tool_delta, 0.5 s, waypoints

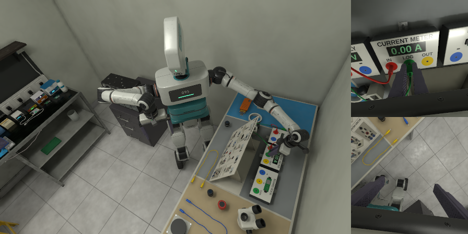R -242 851 638, 0 100 0, -99 0 -16, 128. L 396 1155 628, -33 93 19, -52 0 -86, 15. Base. Camera 1229, -13 74 65, 98 18 0

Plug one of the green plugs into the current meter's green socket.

R500500500 L504500510500500500485 B500500500
